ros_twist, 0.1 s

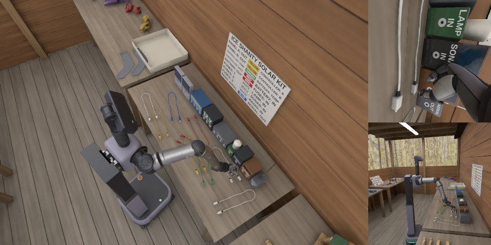R 514 -508 847, 4 -70 -72, 100 6 0, 14, tips 12 20 105, 13 58 105, 5 36 62, -9 34 55. Base. Camera -97 -586 2340, 37 36 -86, 70 -71 1

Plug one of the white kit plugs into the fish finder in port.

twist: {linear: {x: 0.022, y: -0.083, z: -0.079}, angular: {x: 0.11, y: 0.06, z: 0.00}}
gripper: {position: 0.015}
thumb: {thumb_x: 0.000, thumb_y: 0.000, thumb_z: 0.000}
index: {index_x: 0.000, index_y: 0.000, index_z: 0.000}
middle: {middle_x: 0.000, middle_y: 0.000, middle_z: 0.000}
ring: {ring_x: 0.000, ring_y: 0.000, ring_z: 0.000}
cmd_vel: {linear: {x: 0.000, y: 0.000}, angular: {z: 0.00}}
